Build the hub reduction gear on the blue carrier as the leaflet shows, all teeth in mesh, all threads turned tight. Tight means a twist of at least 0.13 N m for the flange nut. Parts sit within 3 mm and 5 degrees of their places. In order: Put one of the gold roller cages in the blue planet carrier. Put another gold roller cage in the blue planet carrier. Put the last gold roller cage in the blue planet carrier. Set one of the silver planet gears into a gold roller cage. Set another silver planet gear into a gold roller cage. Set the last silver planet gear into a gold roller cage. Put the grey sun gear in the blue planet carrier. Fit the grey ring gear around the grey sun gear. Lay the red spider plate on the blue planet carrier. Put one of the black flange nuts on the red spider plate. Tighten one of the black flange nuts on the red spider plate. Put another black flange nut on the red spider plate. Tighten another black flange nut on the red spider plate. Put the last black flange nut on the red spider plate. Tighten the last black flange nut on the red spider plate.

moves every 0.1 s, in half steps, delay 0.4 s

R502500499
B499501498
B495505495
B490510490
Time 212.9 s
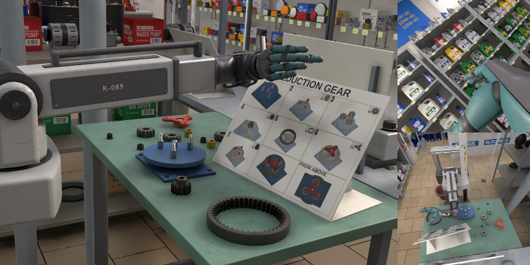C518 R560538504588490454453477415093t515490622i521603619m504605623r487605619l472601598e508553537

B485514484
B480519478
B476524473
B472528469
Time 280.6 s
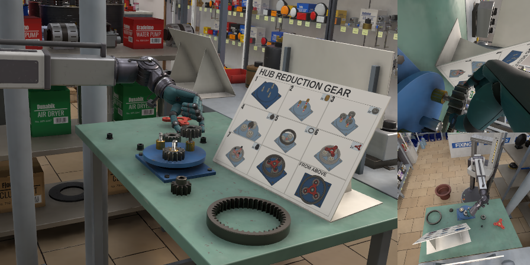C518 R499600564513559421599500516025t514515622i515578623m507533570r492529564l482531557e442565587

R499508498
R499510498
R501510498
R501510498
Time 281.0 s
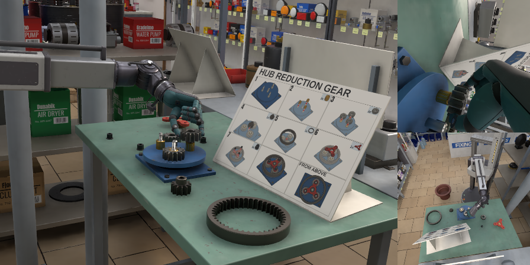C518 R499602564513559421599500517025t514515622i515578623m507533570r492529564l482531557e442567587

R500510500
R500510500
R499508498
R499510498t502524494
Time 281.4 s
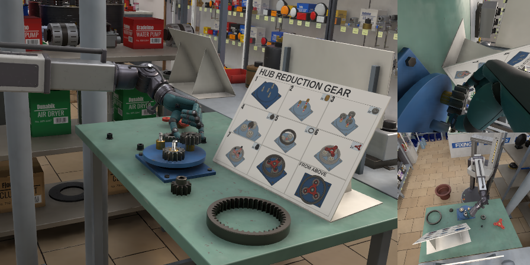C518 R499605563513559421599500516025t514515622i515578623m507533570r492529564l482531557e442569587

R501510498
R502510499
R500510500
R499510498
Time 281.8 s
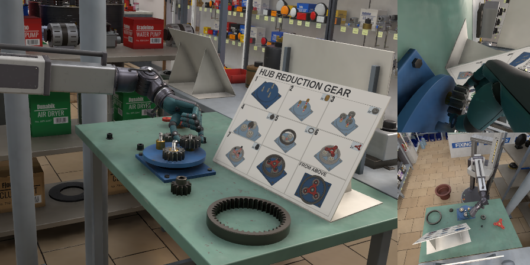C518 R498607563513559421599500516025t514515622i515578623m507533570r492529564l482531557e442571587

R500506500
hold
R501502498
hold
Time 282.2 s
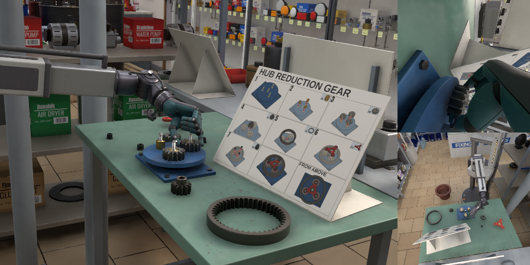C518 R498610563513559421599500516025t515515622i515578623m507533570r492529564l482531557e442573587

hold
hold
hold
hold
hold
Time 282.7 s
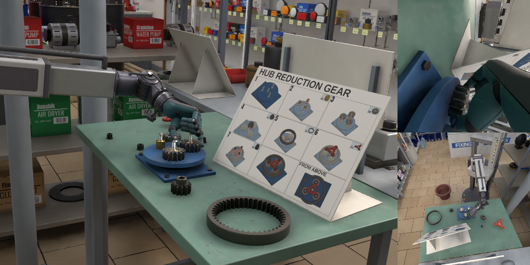C518 R498610564513559421599500516025t513515622i514578623m507533570r492529564l482531557e442574587

Rt504524495
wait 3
Rt504523495i503477497
R501500498t502511498i502489499r500500499
R501494498t499500500i500501500r500500499l500500499
R501484498t500499500r499500500l499500500
R500474500i499500500r499500500l500500501
R493468519500498500500t499500500i499500500r500500501l501500501
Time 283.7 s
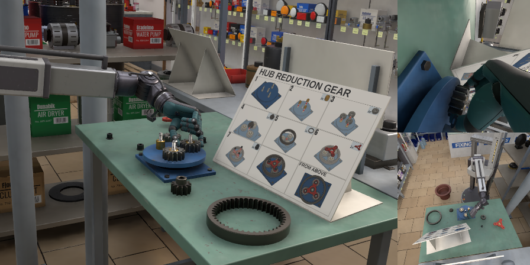C518 R498610564513559421599500516025t514515622i514578623m507533570r492529564l482531557e442574587

R487470539t500499500i500501500l501500500
R479478563498496501500t500495500i500505500m500501507r500501506l501500505
R473490579498494501500t501492500i501508500m500501511r500501507l500500509
R469498586498494499500t501490500i501510499m500502511r500501504l500500506
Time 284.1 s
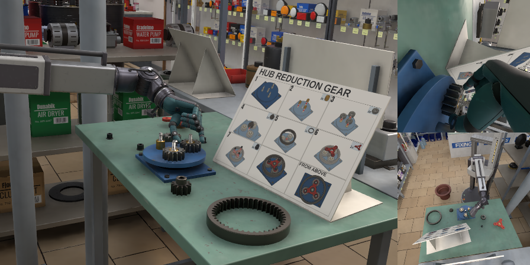C518 R498606564514560421599500517028t514513622i514580623m507533570r491529564l481531557e442571587

R468500591498496499500m500501504r500501503l501500506
R470502588498496501500m499502506r500501503l501500505
R471506586498494501500
R475514576498494501500i500501500r499501503
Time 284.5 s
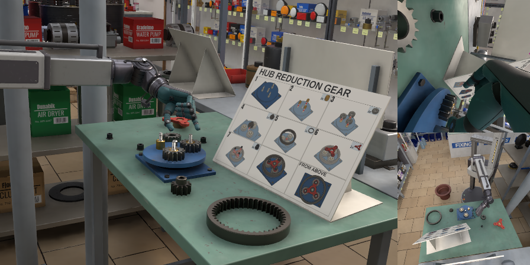C518 R493602579517558421598500520037t514507622i515586623m507534579r492530571l482531563e437567597

R479524564498496501500m500501502r499500502l500501502
R486534544500496500500r500500502
R491540526r500500502
R497538511t500501500r500500501l500501501
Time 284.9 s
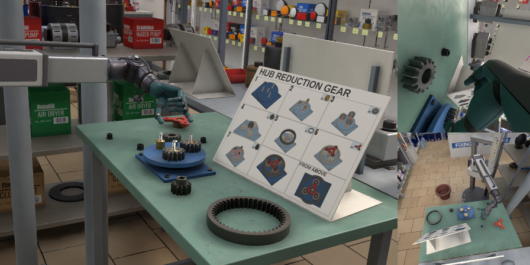C518 R486603599520557420597500524046t515502622i515592622m506536585r492531575l482530568e430568614

R501530504l500501501
R500518500500498500500l500501501
hold
hold
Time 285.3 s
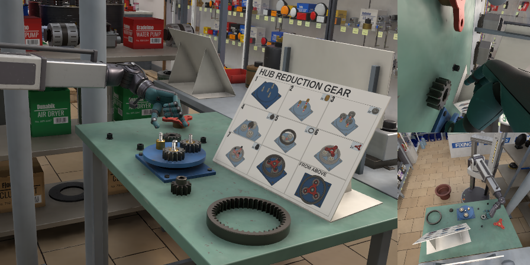C518 R483611608522556420596500526047t515502622i515592622m506536586r491531578l482531569e427575623

hold
R503512497t500503500i500497501
R503524495t500505500i500495501
R503526495
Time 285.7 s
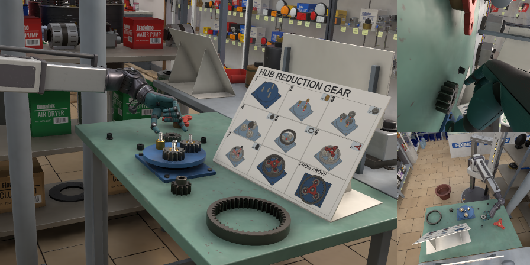C518 R483614608523556420596500527046t515503622i515592622m506536587r491531578l481532570e426578623

R501520498i500495501
R501514498t501502500i500495501
R501508498t500502500i499495500
Ri500495500
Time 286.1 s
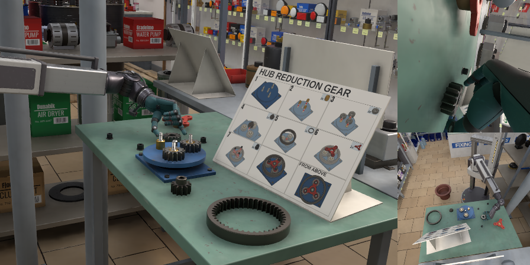C518 R483617608523556420596500527041t515506622i515589622m506536587r491531578l481532570e426580623

Rt500502500i500495500
Rt500502500i500499500
Rt500503500
Rt500504500
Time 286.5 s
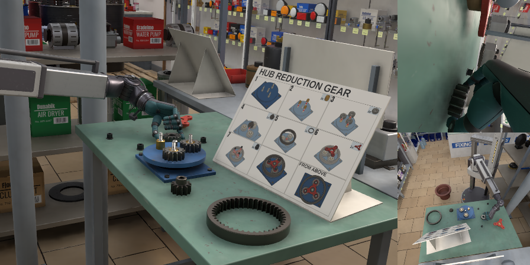C518 R483620608523556420596500527036t515509622i515583623m506536587r491531578l481532570e427583623

Rt500504500
Rt500500499i500497500
Rt501509499i501488500m500499498r500500498l501500499
Rt501518497i502478498m500498496r500499496l502499496
Rt501524495i502473496m500498496r500499496
Rt502524495i502475496m500498496r500499496l502499496
Rt502525494i502474495m501498496r500499496l502500496
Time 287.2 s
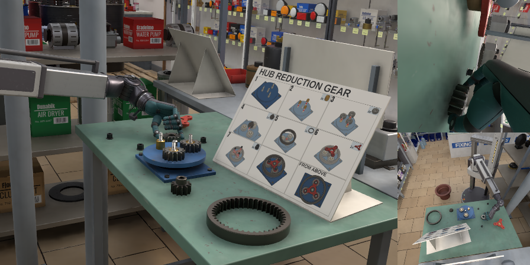C518 R483620608523556420596500527031t515513622i515582623m506536587r491531578l481532570e427583623

Ri503474496m501499496r500499496l501500496
Rm500499496r500499496l501499496
Ri503475496m500499496r500499496l500499496
Rm500499496r500499496
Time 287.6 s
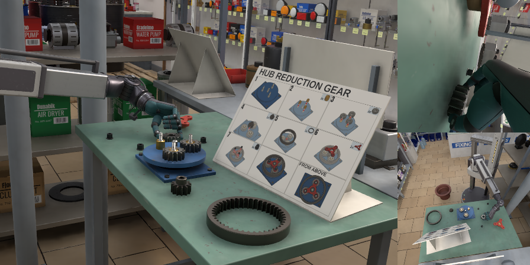C518 R483620608523556420596500527026t515514622i515578623m506534582r491530575l483531566e427583623

R502496499t502524494m500499496r500499496
R502492499m500499496r500500496l500501498
R501480498
R499466496t500524494m500500497r500500496
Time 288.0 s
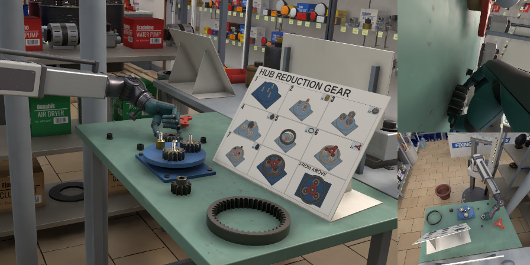C518 R483620608523556420596500527025t515515622i516578623m507533577r492529570l484530560e427583623

R498446494500502500500
R500426492
R500414477500504500500
R496410459500506500500
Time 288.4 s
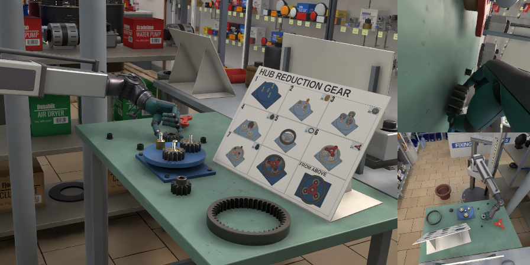C518 R484618608523556420596500527025t517515622i516578623m507531573r492529566l483531557e427582623

R495430433500506500500
R491456413498506501500
R489478399498506501500
R490492397
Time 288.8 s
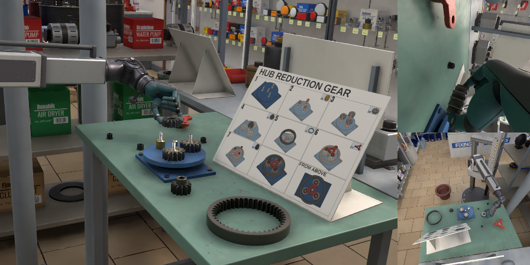C518 R483603606521556420597500525025t516515622i516578623m507532571r492528565l483531557e426569621

R490500403500504500500
R491504413500506500500
R494506429
R496510443
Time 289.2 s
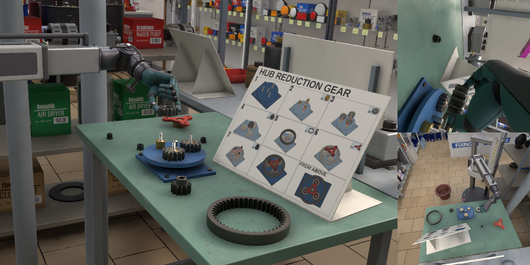C518 R481592588517556419598500521025t516515622i516578623m507532571r492528565l483531557e425560607

R498516463498502501500
R498520480
R499514490
hold
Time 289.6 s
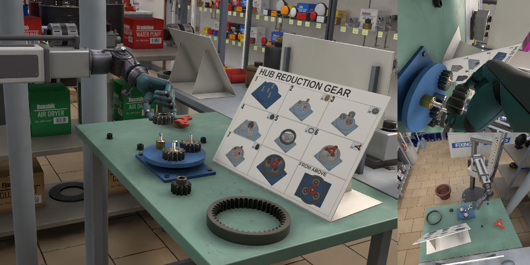C518 R479593569515556419598500519025t516515622i516578623m507532571r492528565l483531557e422560591

hold
Rt499524494m500501499r500501498
hold
R502504499
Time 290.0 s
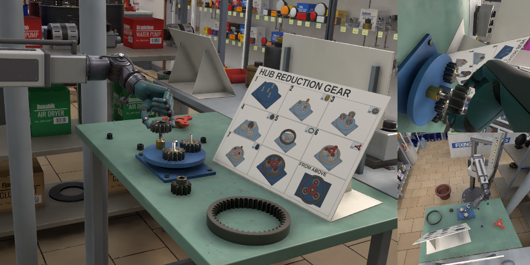C518 R478597564515556418598501518025t516515622i516578623m507532571r492528565l483531557e421564587

R501508502498500499500
R500510500
R501510498
R501510498
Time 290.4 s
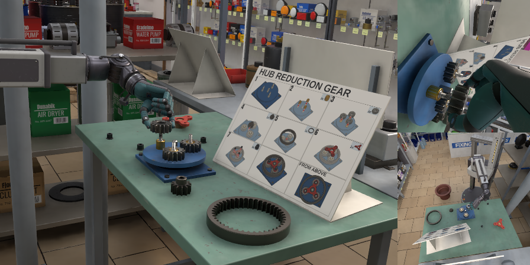C518 R478597564514556418598500518025t515515622i516578623m507532570r492529564l483531556e421564587

R499510498
R500510500
R502510499
R501510498
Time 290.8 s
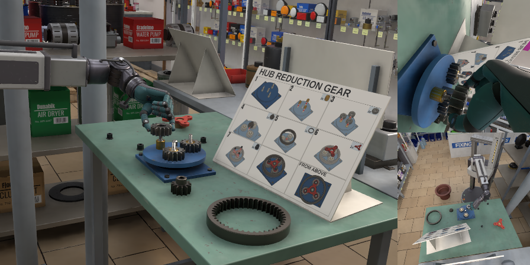C518 R478599564515555418598500518025t515515622i516578623m507533570r492529564l483531556e421566587

R501510498
R499510498
R499510498
R501510498
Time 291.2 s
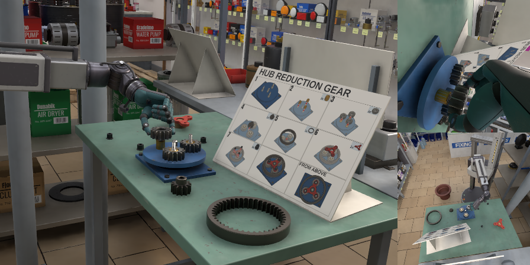C518 R478602564515555418598500518025t515515622i516578623m507533570r492529564l483531556e422568587

R502510499
R502510499
R501510498
R501510498
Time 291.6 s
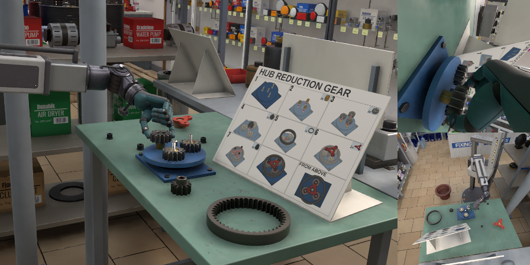C518 R478604564515555418598500518025t515515622i516578623m507533570r492529564l483531556e421570587

R500510500
R500510500
R501510498
R501510498
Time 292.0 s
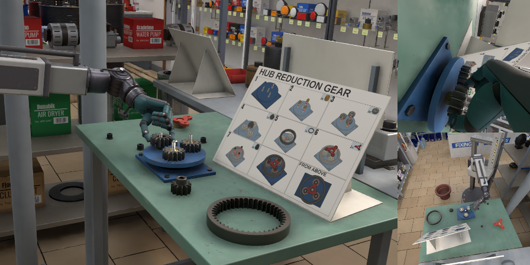C518 R478607564515555418598500518025t515515622i516578623m507533570r492529564l483531556e422572587

R501508498
hold
hold
R501498498t502519496i502479497
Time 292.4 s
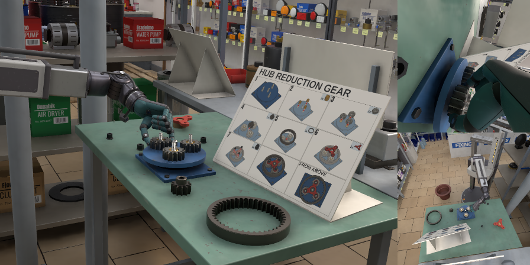C518 R478609564515555418598500518025t515515622i516578623m507533570r492529564l483531556e422574587

R501494498t501507499i501492500r500500499
R501482498t499500500i500501500r500500499
R503468495t499500500r499500500
R506458479t498500500r499500500
R513454459t499500500i500501500r500500499
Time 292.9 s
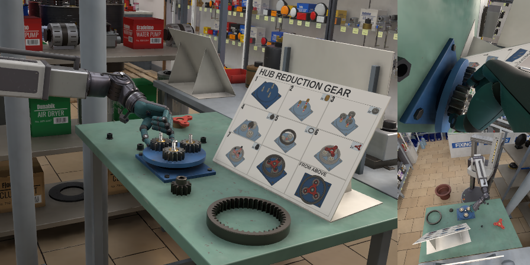C518 R478610564515555418598500518025t515515622i515578623m507533570r492529564l483531556e422575587

R521464431500498500500t499498500i500503500m500500505r500500503l500500502
R528478410t500494500i500507500m500502509r500501507l500499506
R529492402500498500500t500492500i500509499m500502509r500501505l500501507
R531498399500496500500m500503509l500501509
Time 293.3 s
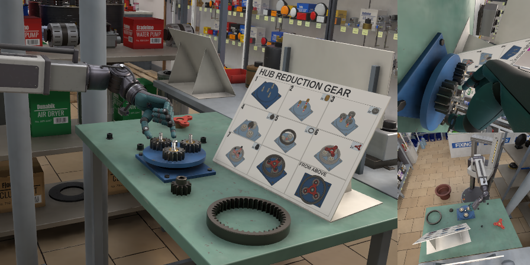C518 R479602561515555418598500518027t515513622i515579623m507533570r492529565l483531557e422570586

R531500399m499502507r500501503l500501507
R531504399500498500500m499502506l500501506
R529514408500498500500m500501504r499501503
R525522422500496500500r499501503
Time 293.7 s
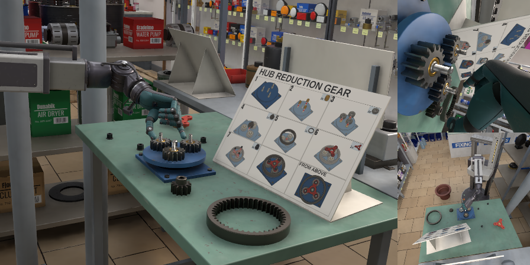C518 R485598542516555418598500519039t515507622i515588622m507534579r492530571l482531563e426565571

R518534441l500501502
R513544459r500500502
R508542479
R502534493r500500501l501500501
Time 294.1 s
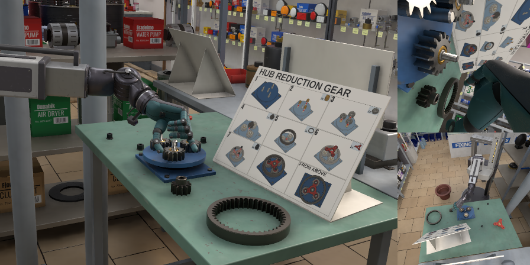C518 R492600522517556419598501521043t515505622i515590622m506536586r492531575l482532569e431566553

R499518498502500499500
hold
R501500498
hold
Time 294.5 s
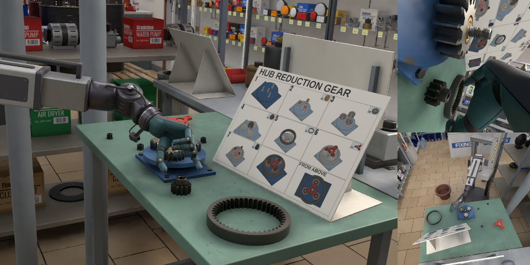C518 R494609514518555419598500522043t515505622i515590622m507536586r491531578l481532570e434573545

R501502498i500498500
R501508498t501504500i500495501
R501516496i500496501
R499518496t500503500i499497501
R499516498t500502499i500496500
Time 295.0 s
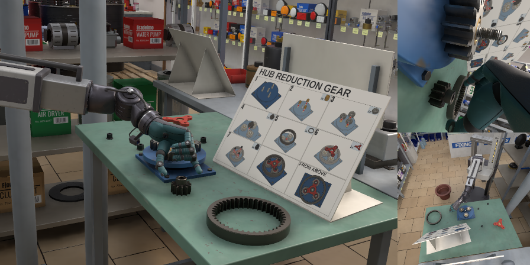C518 R494610514518556419598500522043t515505622i515590622m507536586r491532578l482532571e434575545

R502512499t500502500i500495500
R502508499t500502500i500495500
R499506498t500502500i500493500
Rt500503500i500493500
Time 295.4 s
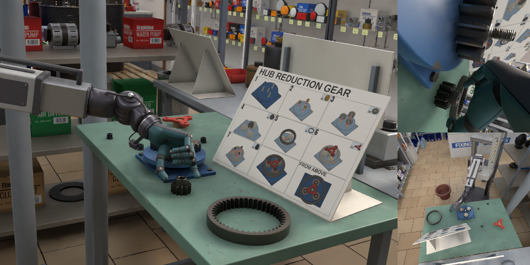C518 R494613514518556419598500522037t515508622i515585623m507536586r491532578l482532571e434577545

R501502498t500504500
Rt500504500i500496500
Rt500504500i500496500
Rt500504500i500496500
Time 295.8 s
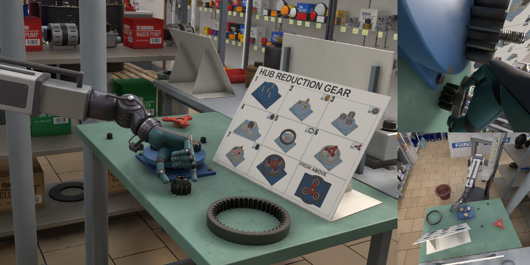C518 R494615514518556419598500522031t515511622i515577623m507536586r491532578l482532571e434579545

Rt500504500i500497500
Rt500504500i500497500
Rt500504500i500496500
Rt500505500i500496500
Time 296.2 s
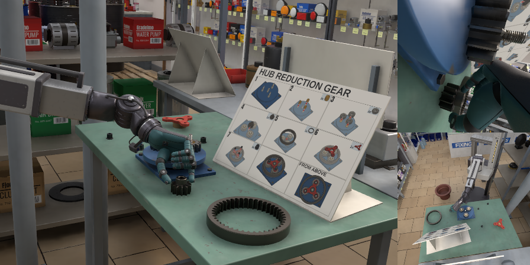C518 R494615514518556419598500522024t515515622i515572623m507536586r491532578l482532571e434579545

Rt500505500i500496500
Rt500505500i500495500
Rt500505500i499500500
Rt500505500i500501500
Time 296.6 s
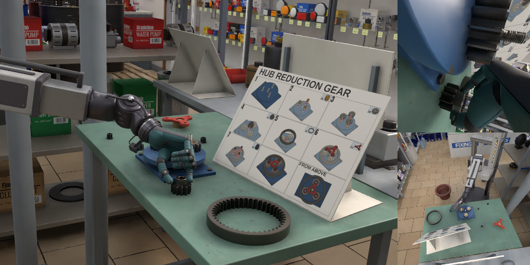C518 R494615514518556419598500522018t515519622i515568623m507536586r491532578l482532571e434579545

Rt500505500
Rt500508498i501491499m500500499r500499499l501500499
Rt502515495i503482496m500498496r500499496l501499497
Rt502521491i504475492l502499496
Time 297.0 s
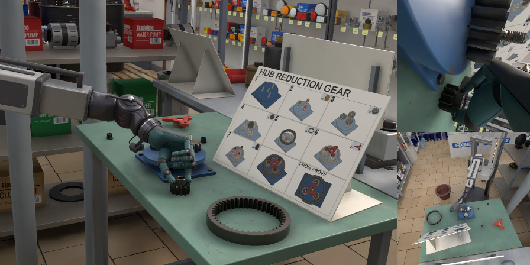C518 R494615514518556419598500522010t515526622i515565623m507536586r491532578l482532571e434579545

Ri504477493m500498496r500499496l502499496
Rt502523491i504476492m500498496r500499496l502500496
Ri504478493m500499496r500499496l502500496
Rm500499496r500499496l501500496
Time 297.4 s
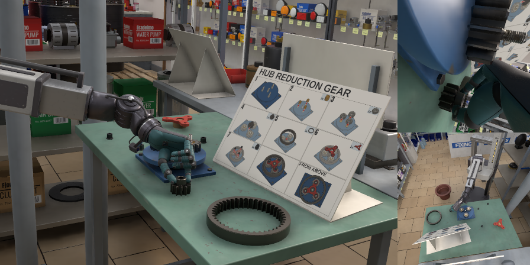C518 R494615514518556419598500522006t515528622i516564622m507535584r492531576l482531569e434579545

Rm500499496r500499496l501499496
Ri502477492m500499496r500499496l500500496
Rm500499496r500499496
Rt503523492m500499496r500499496
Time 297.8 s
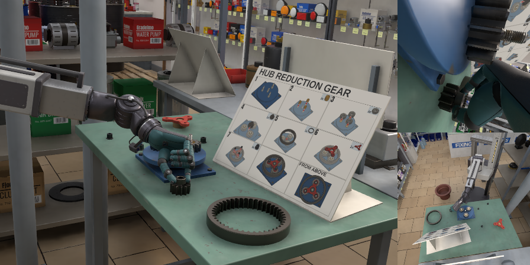C518 R494615514518556419598500522005t515528622i517563622m507533579r492530572l483531563e434579545

R501496498t503522492m500500496r500500496l500501498
R499492498
R499482498
R500468500500498500500t501524491i504478493m500500498r500501497
